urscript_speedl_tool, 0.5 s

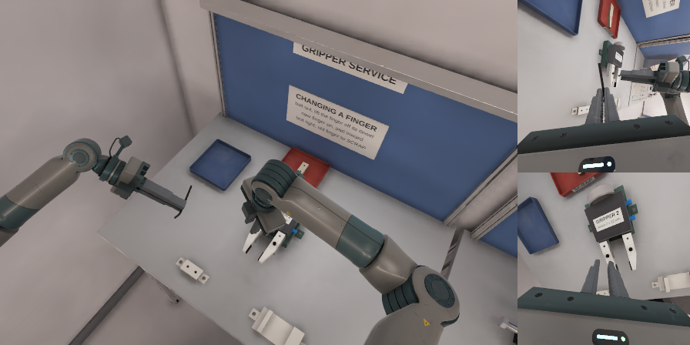R -22 788 394, -19 97 13, 44 20 -87, 20. L -214 751 434, 79 59 -19, 59 -81 -6, 5. Base. Camera 906, -1 81 58, 100 1 0

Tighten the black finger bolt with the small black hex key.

speedl(in_tool([-0.020, -0.013, -0.031, 0.49, 0.00, -1.39]), a=5) # right
rq_move(218) # right
speedl(in_tool([-0.033, 0.100, 0.066, -0.29, -0.44, 0.39]), a=5) # left
rq_move(255) # left
set_base([0.000, 0.000, 0.000])
